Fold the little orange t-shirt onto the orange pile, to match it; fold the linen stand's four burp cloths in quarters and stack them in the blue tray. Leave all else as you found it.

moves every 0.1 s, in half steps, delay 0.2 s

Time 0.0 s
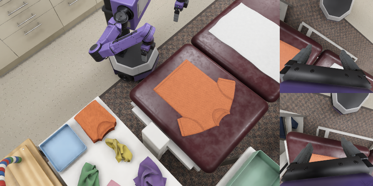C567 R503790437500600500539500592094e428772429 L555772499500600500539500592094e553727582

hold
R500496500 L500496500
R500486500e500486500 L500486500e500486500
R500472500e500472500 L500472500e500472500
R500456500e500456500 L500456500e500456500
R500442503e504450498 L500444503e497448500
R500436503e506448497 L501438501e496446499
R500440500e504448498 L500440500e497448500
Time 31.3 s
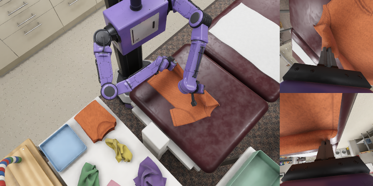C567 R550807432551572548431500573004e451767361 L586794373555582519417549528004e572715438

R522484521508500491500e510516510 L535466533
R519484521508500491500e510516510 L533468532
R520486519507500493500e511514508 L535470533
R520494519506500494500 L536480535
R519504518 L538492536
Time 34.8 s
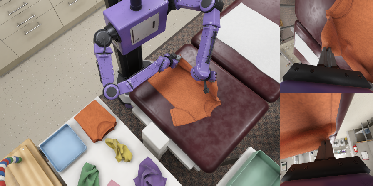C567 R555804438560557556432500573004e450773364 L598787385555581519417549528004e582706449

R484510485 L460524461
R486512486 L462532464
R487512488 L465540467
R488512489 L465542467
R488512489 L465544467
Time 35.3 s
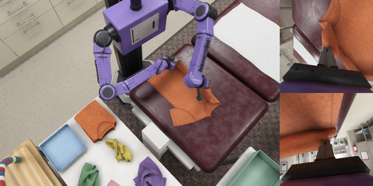C567 R552806434560557556432500573004e446773363 L590793377555581519417549528004e576713441

R490512490 L467540468
R491510492 L475528479
hold
L497504497
R500500503
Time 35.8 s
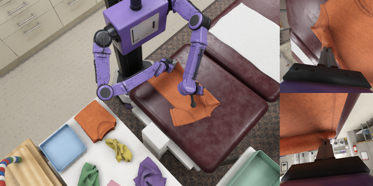C567 R550808432560557556432500573004e443772363 L584800372555581519417549528004e570720435

hold
hold
R507494507e509506503 L514480514
R514490514e518508504 L529462528
R522486521e528508505 L542446540
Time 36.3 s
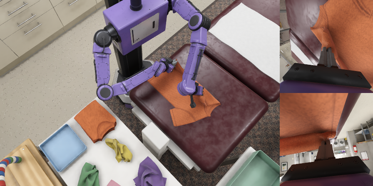C567 R550808433560557556432500573004e443773363 L584800372555581519417549528004e571719436

R523486522 L545444543
R522484524 L546442544
R522484521 L545442543
R522484521 L545442543
R523488522 L546448544
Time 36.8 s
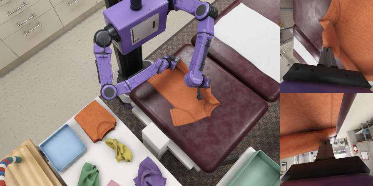C567 R555805437560557556432500573004e450774364 L593788381555582518417549528004e579709445

R526498525499500501500 L548474546
R528508529496500504500e544508515 L549502547
R530516529494500506500e549508519 L551526548
R530518529493500507500e550508520 L553534548
R530518529493500507500 L552536550
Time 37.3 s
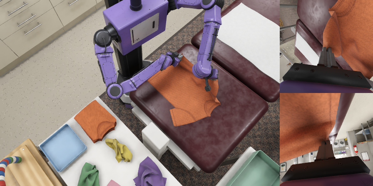C567 R560805443558559555431500573004e458774366 L604784390555582519417549528004e586703455

R527518526493500507500 L545536546
R510512510497500503500 L516538518
R490506490503500497500 L484542485
R474500475506502494500 L458546460
R467496468507500493500 L448546450
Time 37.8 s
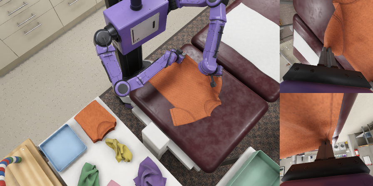C567 R565808446556563553431500573004e465775368 L610792397555582519417549528004e591706458

R467496468507500493500e443506487 L445546450
R470498471507500493500 L448544453
R473502477 L452540454
R475502479503500497500 L454532456
R478504479 L457526459
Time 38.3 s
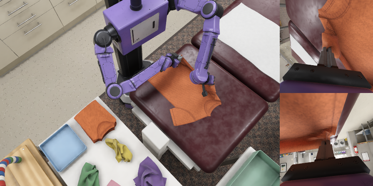C567 R558808440560558556432500573004e453775365 L599802386555581519417549528004e585715446

R480504481 L457524461
R481504482 L460524461
R483504483 L461522463
R487502488 L471516472
hold
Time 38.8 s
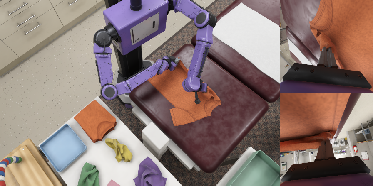C567 R553808436560557556432500573004e447774364 L590808378555581519417549528004e577722438

hold
hold
hold
hold
R490500490e486502500 L486500486
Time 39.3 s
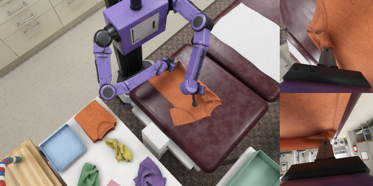C567 R553809435560557556432500573004e446773363 L588809376555582519417549528004e575723437

R480500483500500500531e473498496 L474500475500500500531
R475500479e467496496 L468500470
R477500481 L471500472
R483500483 L478500479
R485500483 L483500483
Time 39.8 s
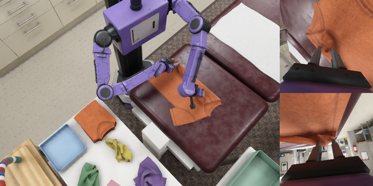C567 R549809432560557556432500573035e441773363 L584809372555581519417549528035e571726434

R486500486 L484500485
R484498485499500501500 L483500486499500501500
R483494486492500509500 L486492492495500511500
R483486483485500516500 L490480496491500524500
R484482482478500523500 L494472500487498534500
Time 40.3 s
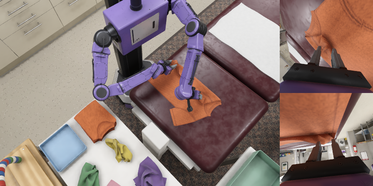C567 R545808429559558555432500573035e438771362 L580809368553582519417548527035e568727432

R484480482475500526500e532452481 L492470503487498540500
R483480483475500526500e535454484 L492468503487498540500
R481480482475500526500e536452485 L490468502487498540500
R480480483475500526500e538450486 L489468503487498540500
R481478482475498526500 L490466502485498539500
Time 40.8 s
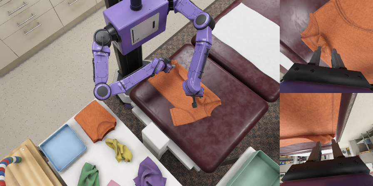C567 R542804425547576544432500573035e443761358 L578802369529595511406526523035e580722440

R481478482475498526500 L490466502485498539500
R481478482476500525500 L490466502487498537500
R486484489483500517500 L493478502491500527500
L497488500
hold
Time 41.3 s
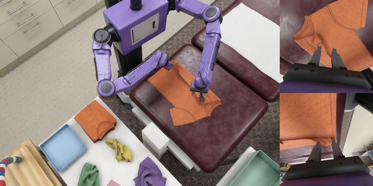C567 R538800421533590530432501573035e451749356 L576795369502600501402502520035e591722449

hold
hold
R500500500
R510504510496500504497 L507506507500506500500
R526508525490500510500 L522516518500520500500
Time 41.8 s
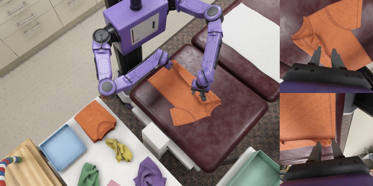C567 R537800421531590529431500573035e452748356 L576795369500600501402500521035e591722449

R540512539483500517497e604478525 L535528528500532500503
R551514546481500520500 L545534534500538500500
R553514548479500522497 L546534536500540500500
R551514548479500522500 L545534534500542500500
R548514548479500522497e613470567 L542534534500542500500
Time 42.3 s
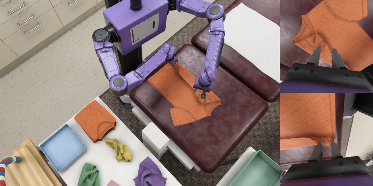C567 R546802428520596519431500573026e472743362 L583800374500600500409500541038e596724454

R549514550481500520500e605476575 L543534536500540500500e519508518
R551512548481500520497e597480581 L543534536501540501503e522508529
R551512548479500519500e590484589 L545534534500540500500
R542520540482500516500 L535534528500534500500
R529534528 L519538515
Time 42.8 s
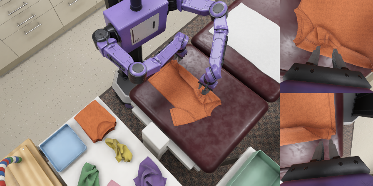C567 R556805438504600505431499573020e494738378 L592808381500600501425500566041e601726460

R514548514 L506542503500508500500
R506554506 L496544496
R497546497 L488536489
R486530489e491518486 L480522483
R477514481e480508472 L474508475500500500497
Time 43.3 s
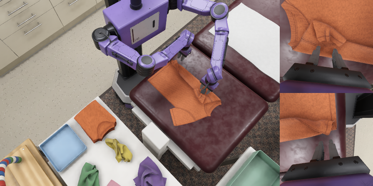C567 R560814442500600500431500573020e501741386 L594816383500600501432500573041e602730460

R470506477e477504469 L470502471500500500496
R470500474e477496469 L467498468
R468502475e475496471 L467500468500500500503e477500469
R468504475e475498471 L467502471e478506471
R468502475e474496472 L468498470e477504469
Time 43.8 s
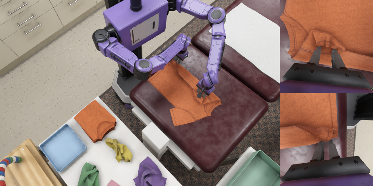C567 R554816437501600500431500573020e496742380 L588818377500600501432499573039e598733454

R466504475e472498471 L465502470e475506471
R465504472e471496470 L465502467
R464502471 L462502464
R463504470 L461502463
R463502470e467498471 L460500461
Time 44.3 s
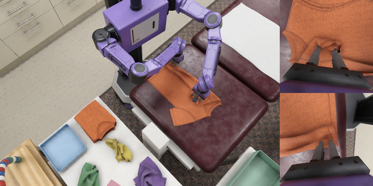C567 R547817432501600500431500573020e490741374 L580818370500600501432499573040e592734447

R463504470 L460502461
R463504470 L460502461
R463504470 L461502463
R457492464e455494468 L463488473
R448472453 L467462491
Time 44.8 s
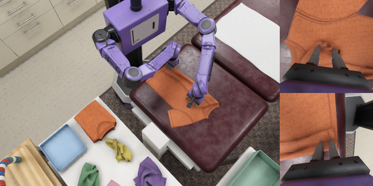C567 R539818425501600500431500573020e482740367 L572818362500600501431499573040e584737440

R438452443 L472438503
R432442438e407460458 L473426513
R442448448e417468468 L479436513
R465468467 L487460510
hold
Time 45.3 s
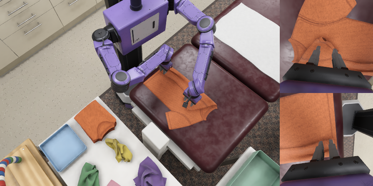C567 R527809414501600500431501573020e466734359 L566807362500600501432500573040e583730440

hold
hold
L500500500
R497498500500502500500 L497500497500498500500
R493500496500514500500 L490502490496490502500
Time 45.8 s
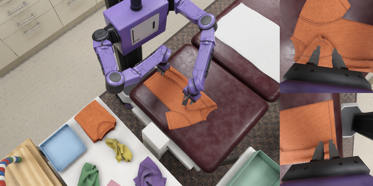C567 R525807412500600500431500573020e463733359 L565805362500600501432500573040e584729441

R487502490500528500500 L483502483493482502500
R481502488500540500500 L475504479490476502500
R478502485500544500500e476492493 L473504477489474503497
R477502486500544500500 L473504477489472503500
R477502486501544501503 L474504475487472505500
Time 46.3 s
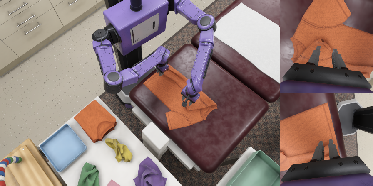C567 R522807411501600500447500585020e460731358 L561806359499600496423502564039e583730440

R477502486501544501500 L474504475489472503500
R477502486500544500500 L474504475489474503500
R478502485500544500500e472492495 L474504475489474503500
R477502486500542500500e473496496 L474504475489474503500
R480502486500544500500e477498498 L474502475489472503497
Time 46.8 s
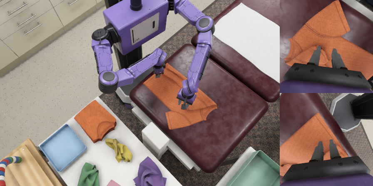C567 R517808407500600500478500597023e455729357 L556807354499599488412504547037e581731438

R480502486500544500500 L474502475489472503500
R479502488500544500500 L475502476489472503500
R477502486500542500500 L475504476489474503500
R477502486500542500500 L475504476489474503500
R478502485501544501500e473494499 L475504476489474503500
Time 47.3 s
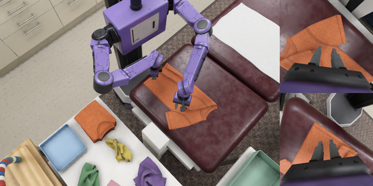C567 R513808405501600500510500600023e449727356 L550807349500598480404505527034e578733437

R478502485501544501500e475498501 L475504476489472503500
R478502485499544501503e472496498 L474504475489472503497
R477502486499544501500 L474504475489472503500
R479502488500544500500 L475502476489472503500
R479502488500544500500 L475502476487474505500
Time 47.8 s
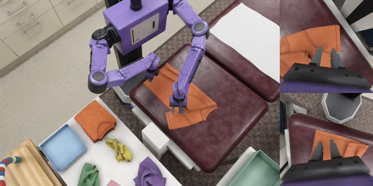C567 R508809401500600500541500591026e443726356 L545808343502596472400504506031e574734434

R479502488500542500500 L475502476489474503500
R478502485500542500500e470498502 L475504476489474503500
R480502486500540500500e473500502 L477504478489474503500
R484502490500530500500 L484502485492482503500
L491500492496490502500
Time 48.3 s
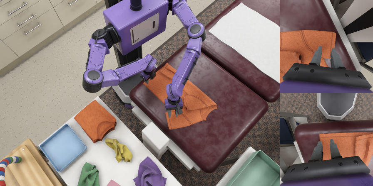C567 R503809399500600500568500573026e437725357 L540809338506594465401501486031e569736432

hold
hold
hold
hold
R503530508 L501530487
R505556515 L504554476
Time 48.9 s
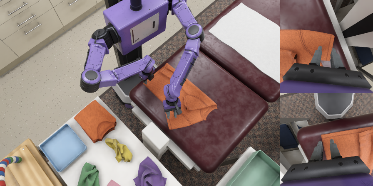C567 R502810398500600500573500568026e436724357 L539809337507593464402500482031e568736431

R503558514e531534494 L502558477
R502540507 L503540486
R500522503 L500522494
R500514503 L500514500
R499508501 L500508500500500500497
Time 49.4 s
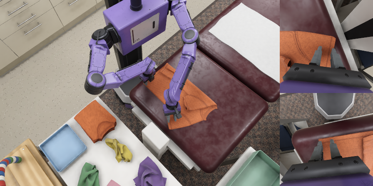C567 R503818400500600500573500568026e441729356 L539818334507593464402500482031e563743430

hold
hold
R500504500
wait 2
L500506500500500500503
hold
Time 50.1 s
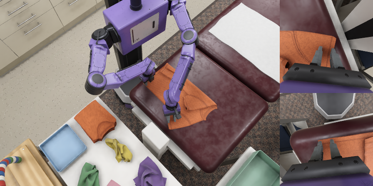C567 R503820400501600500573500568026e441730356 L539818334507593464402500482028e562744430

hold
L501504501
R503504503500500500495 L504504501500500500493
L507504501
R504504504500500500495 L509504503500500500493
R504504504 L510504501
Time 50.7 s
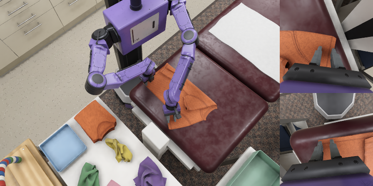C567 R503820400501600500573500569021e441730356 L539818334507593463402500482024e563744430

R504504504501500501495 L509504503501500499493
R504504504 L510504501
R504504504500500500494 L509504503500500500495
R504504504500500500494 L507504501501500501495
L506504500
